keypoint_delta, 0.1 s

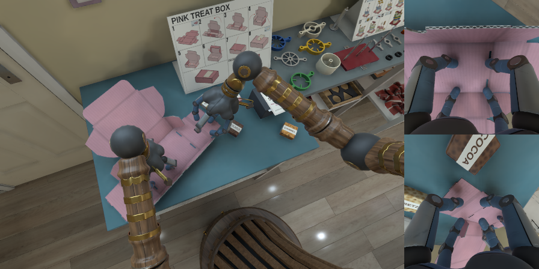R 26 710 333, -39 89 -23, -57 -43 -70, 60, tips 0 -40 179, 40 0 179, 0 40 179, -40 0 179. L -168 743 169, -1 100 1, 5 1 -100, 93, tips 0 55 179, 55 0 178, 0 -57 179, -58 -1 179. Base. Camera 763, 2 93 38, 100 -2 0

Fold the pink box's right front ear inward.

R515502488500500511499504509i501500500m500500501r500500500 L501514498502500504501500495t500499500i498500500m499502500r502501500 B500500500
